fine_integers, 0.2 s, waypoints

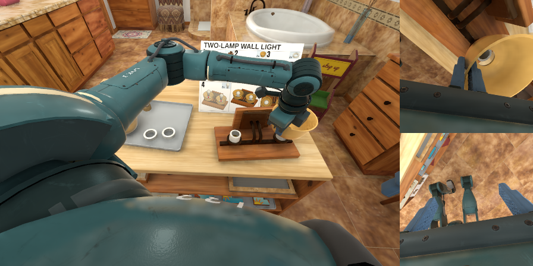R 340 -181 283, 0 0 -100, 0 -100 0, 110. L 521 51 137, 25 -6 -97, 94 -23 26, 8. Base. Head 38 49. Camera 91 48 515, 52 40 -75, 61 -79 0
34021,-18058,28345,-31409,8,2,11000,52073,5138,13722,22990,18101,2434,799,0,0,0,6560,8536

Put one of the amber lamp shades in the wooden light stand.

33993,-18036,28346,-31410,7,-4,11000,52221,5262,13320,22938,18055,2519,7,-12,11,1,6558,8536
